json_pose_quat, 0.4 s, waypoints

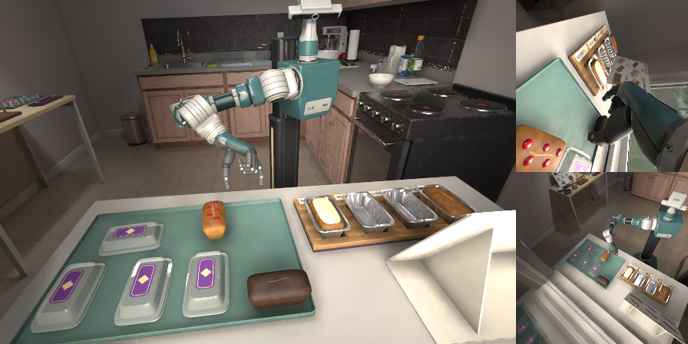R 376 -463 148, 49 -19 -85, 39 92 2, 49, tips 15 3 124, 14 90 125, 6 44 74, -10 40 66, -21 39 59. Base. Camera 922 -718 516, -77 42 -49, 50 87 -4
{"arm": {"position": [0.376, -0.463, 0.148], "rotation": [0.272, 0.196, 0.941, -0.045], "gripper": 0.049, "thumb": [0.015, 0.003, 0.124], "index": [0.014, 0.090, 0.125], "middle": [0.006, 0.044, 0.074], "ring": [-0.010, 0.040, 0.066], "little": [-0.021, 0.039, 0.059]}, "base": [0.000, 0.000, 0.000]}

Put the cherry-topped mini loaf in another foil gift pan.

{"arm": {"position": [0.335, -0.532, 0.127], "rotation": [0.271, 0.204, 0.940, -0.051], "index": [0.014, 0.091, 0.125], "ring": [-0.010, 0.040, 0.065]}}
